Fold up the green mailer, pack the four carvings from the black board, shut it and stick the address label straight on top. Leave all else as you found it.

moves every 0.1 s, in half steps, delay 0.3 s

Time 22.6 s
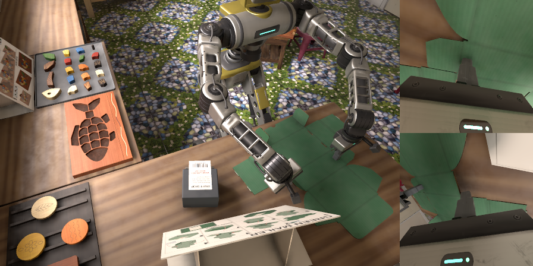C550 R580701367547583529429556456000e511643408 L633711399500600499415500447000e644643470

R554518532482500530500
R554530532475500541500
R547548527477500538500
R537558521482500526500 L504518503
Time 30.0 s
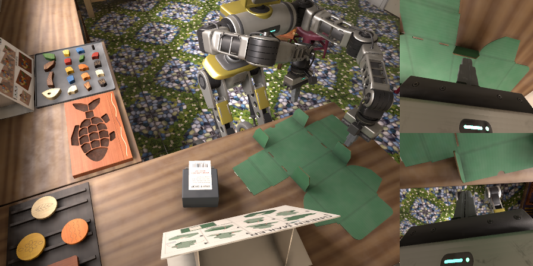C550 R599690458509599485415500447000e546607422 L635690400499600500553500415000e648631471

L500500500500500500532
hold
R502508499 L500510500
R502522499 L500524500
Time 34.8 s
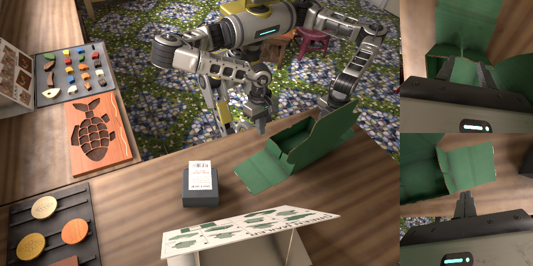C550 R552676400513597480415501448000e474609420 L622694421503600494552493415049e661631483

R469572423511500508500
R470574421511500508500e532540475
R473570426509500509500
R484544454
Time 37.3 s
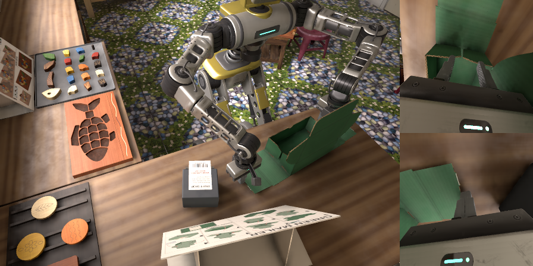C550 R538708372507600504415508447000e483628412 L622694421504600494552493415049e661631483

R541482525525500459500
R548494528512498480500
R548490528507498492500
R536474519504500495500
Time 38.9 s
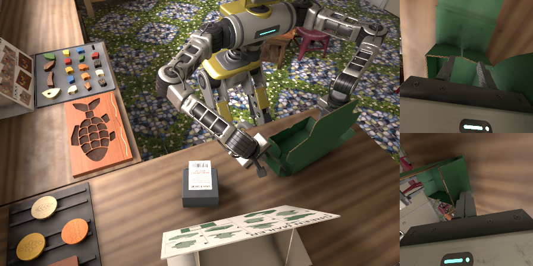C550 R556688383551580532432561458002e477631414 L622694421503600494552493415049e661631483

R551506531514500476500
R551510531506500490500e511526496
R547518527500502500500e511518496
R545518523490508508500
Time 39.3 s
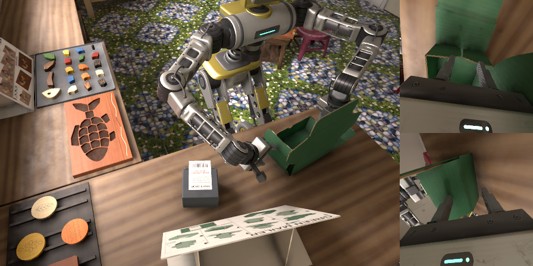C550 R565689389568560542449580468064e478637414 L622694421503600494552493415049e661631483

R544516521478512514500
R537514518467514523500
R533514514460516531500
R528514510453514540500
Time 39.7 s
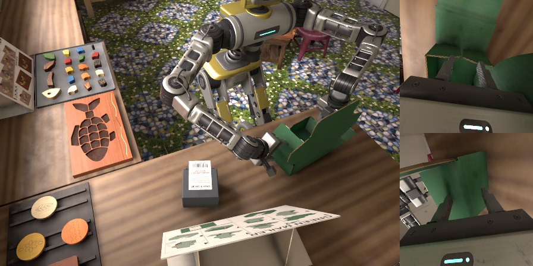C550 R574692394568563537447578467064e479639413 L622694421504600494552493415050e662632483

R518518504446512548500
R511526499444510552500
R507536496446508551500
R503548494458504539500
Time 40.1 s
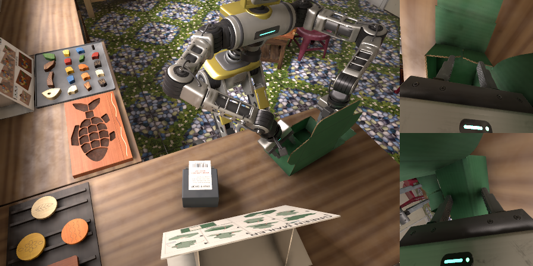C550 R580694397552585507427549453064e483629412 L622694421504600494552493415050e661632483

R501548493472502527500e563512490
R500534496485500515500e535522492
Re510510497
hold
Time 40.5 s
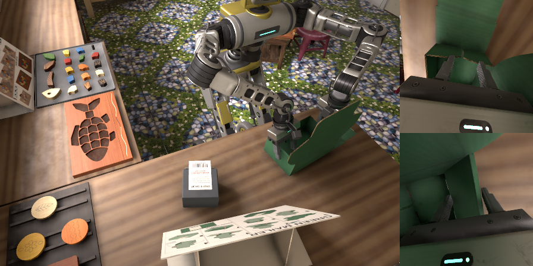C550 R581702397523594474416506447064e503616409 L622694421503600494552493415050e661632483

hold
R480502484500502500460 L498518505
R462500473500502500460 L498508505
R468496479500500500460 L497506504
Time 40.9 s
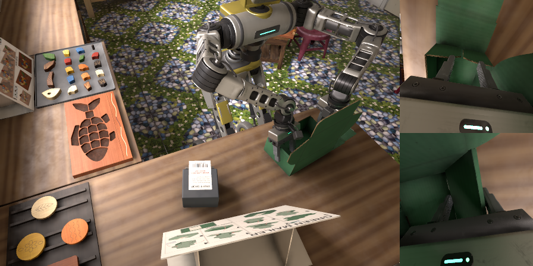C550 R581704397519593470415501447064e507619408 L622694421503600494552494415050e661631483

R492492493500498500480
R499494498
hold
hold
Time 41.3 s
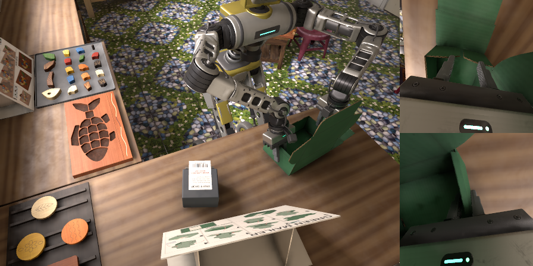C550 R575704393519593470415501447012e501619409 L621693421503600495552494415050e661631483

R503498501501502497497
hold
hold
hold
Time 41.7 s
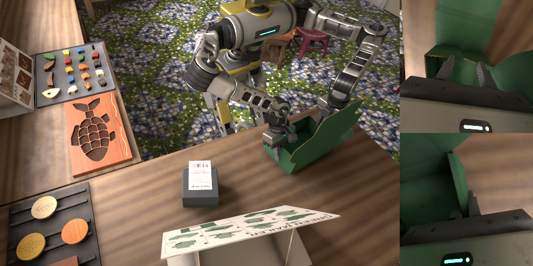C550 R575704393518593469415499447010e502619409 L622693421503600495552494415050e661631483

R504520500503500496500
R505540502
R501542502e497534495
R496540502e497538495
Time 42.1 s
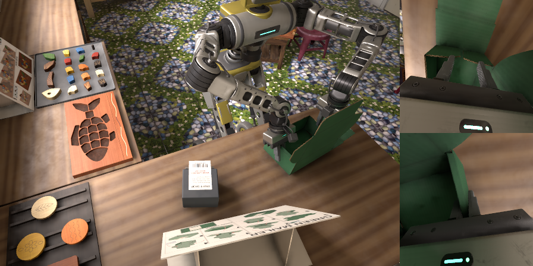C550 R575704393517593469415498447009e502618409 L622693421503600495552494415050e661631483

R495548503
R495550503
R495546503
hold
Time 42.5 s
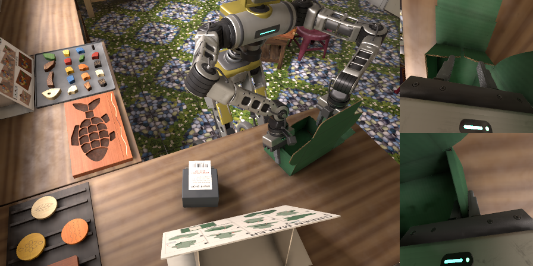C550 R576708393520593469416500447009e502623408 L621693421503600495552494415050e661631483

R495536503
R496524502
R496522502
hold
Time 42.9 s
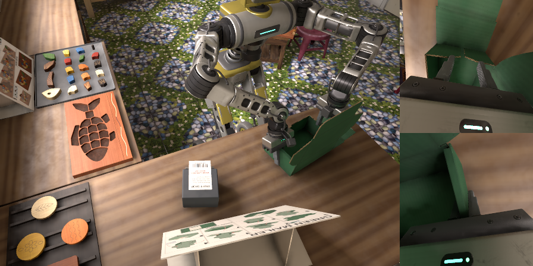C550 R576710393520593469415500447009e502625408 L621693422503600495552494415050e661631483

hold
L506468506500508500460
L516434516502520499460
L536438537503548501460
L556468560505578502500
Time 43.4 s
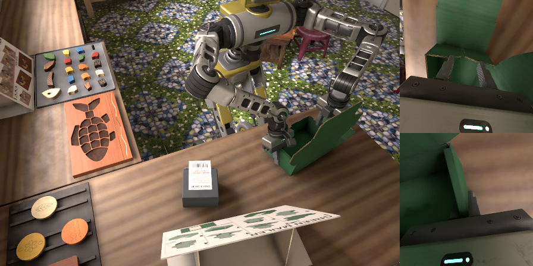C550 R576710393520593469415500447009e502625408 L621693422503600495552495415050e661631483

L566484573505594502500
L568490574506596499500
L570504564506592499500
L570522553504586500500
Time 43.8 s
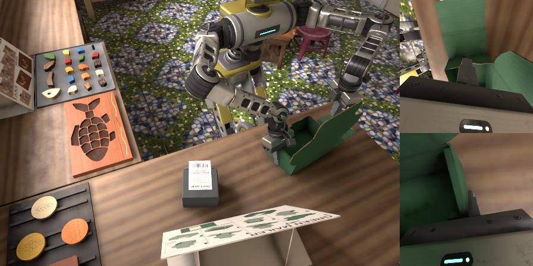C550 R576710393520593469415500447009e502625408 L631682432501600496511496401000e668626492

L570548536504576500500
L571568520503568501500
L572580510502562499500e511526533
L568580508500556500500e505522522
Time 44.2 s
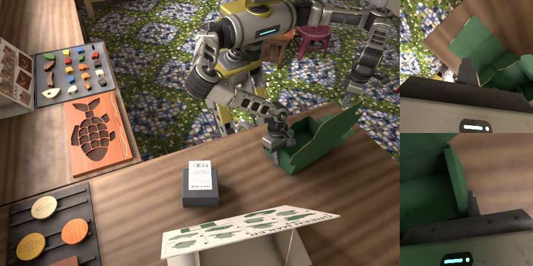C550 R576710393520593470415500447009e502625408 L646684445500600499447499415000e677628509

L543550504500536500500
L515518503
hold
hold
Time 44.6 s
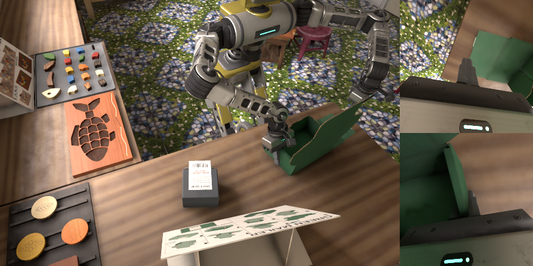C550 R576710393520593470415500447009e502625408 L660700448500600500416500445000e680634516

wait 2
L500502496
hold
L500502496
hold
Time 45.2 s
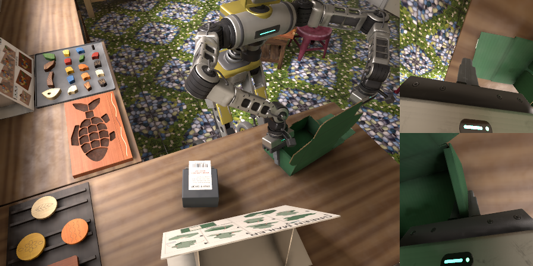C550 R576710393520593470415500447009e502625408 L661700448500600500415500447000e680635517

hold
hold
L497534504
L496564509500498500500
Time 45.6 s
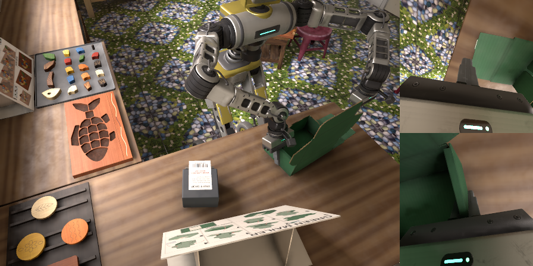C550 R576710393520593470415500447009e502625408 L661701448500600500415500447000e680635516

L495560507
L496536500500498500500
L490516494
L484502488
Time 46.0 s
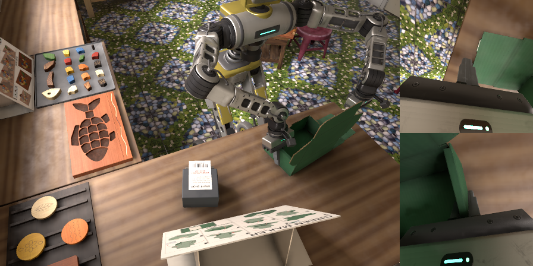C550 R576710393520593470415500447009e502625408 L660709449500600500416500446000e680637516

L484486488496500505500
L491470491485500510500
L490464490464498527500
L483464486447494541500
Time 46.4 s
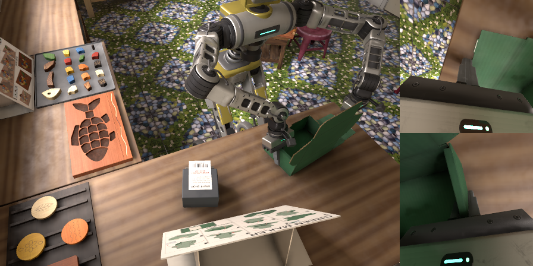C550 R576710393520593470415500447009e502625408 L657711448500600500416500446000e679639515

L477466483438492546500
L471466480440490545500
L460478474459492529500
L459492472483496514500
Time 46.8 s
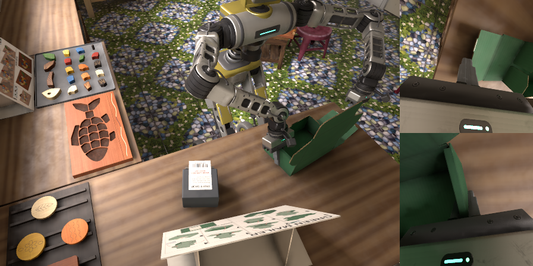C550 R576710393519593469415500447009e502625408 L656704447480594471421467448000e681639529

L463484475492500507500
L472468479494498506500
L473462481e503484489
L471462480e503484480
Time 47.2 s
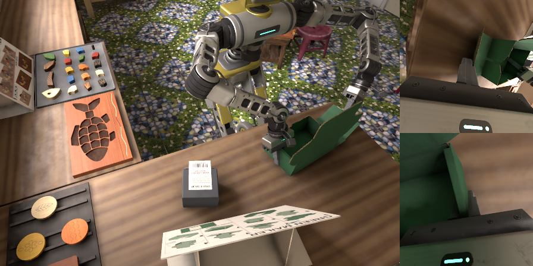C550 R576710393519593470415500447009e502625408 L648700442465579449432441456000e681642539

L471466480
L473470481502500499500
L483482486
hold
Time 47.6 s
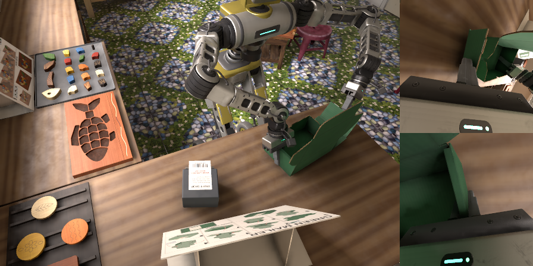C550 R576710393519593470415500447009e502625408 L643691438465577447433439457000e682639536

hold
hold
L484510488481494515540
L470516478466488530540
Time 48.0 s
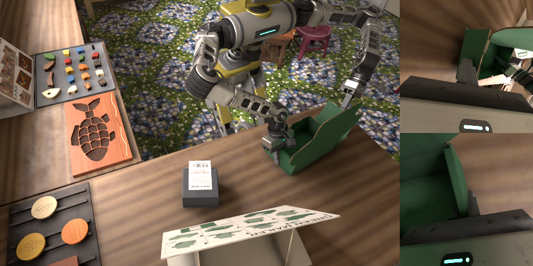C550 R576710393519593469415500447009e502625408 L640688436465577447433440456000e682638533

L457512471468488529540
L451504465477492520527
L449508466
L454516471
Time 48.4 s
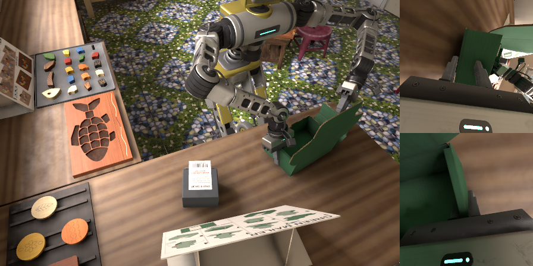C550 R576710393519593469415500447009e502625408 L635690433459563434444425463047e681641536

L459518472508504493500
L464516472517506486500
L468512472525506475500
L474512473533506464500e483474402
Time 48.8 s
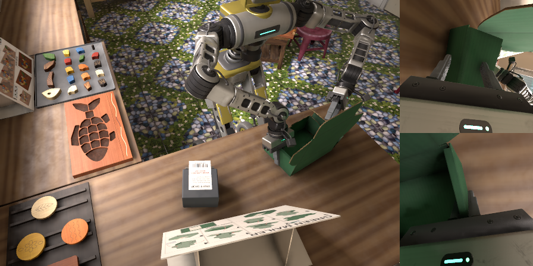C550 R576710393519593470415500447009e502625408 L625691427457555429450420468064e681646530

L481516478540506453500e472458387
L490518485542504445500e456454378
L495526491538500436500e444454382
L501536493529496433500e432466389
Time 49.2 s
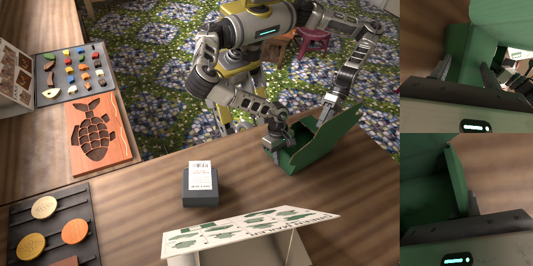C550 R576710393519593470415500447009e502625408 L618693421468576444433440457064e678645513

L503544496520496445500
L504544498514498463500
L503532501508500482500
L502514499
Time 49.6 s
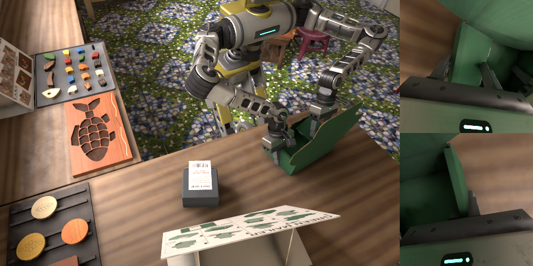C550 R576710393519593470415500447009e502625408 L617699419508593465416487447064e667636489

hold
hold
L520502512500500500460
L538502523500500500460
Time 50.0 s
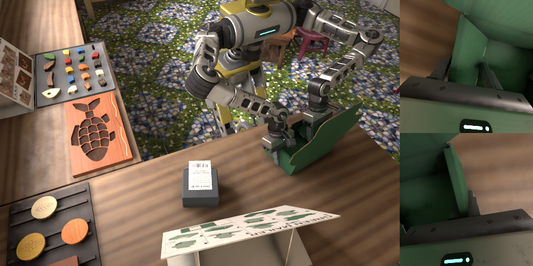C550 R576710393519593470415500447009e502625408 L617704419519593470416500446064e660636481

L530498518500500500460
L515494506502500499483
hold
hold
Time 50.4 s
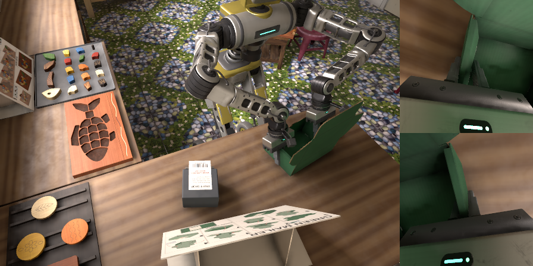C550 R577710393520593470415501447009e502625408 L622704422518593469416498446022e664636486

hold
L496504497
L496522497500500500497
L496540497
